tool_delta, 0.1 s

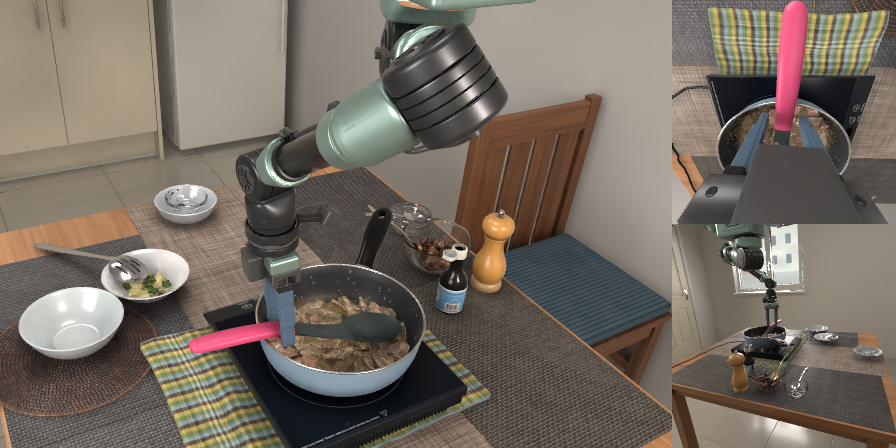R -35 621 726, 8 100 3, -42 1 91, 44. Camera 757, 4 53 85, 100 -7 0

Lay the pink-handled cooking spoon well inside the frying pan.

R517497473500500500500
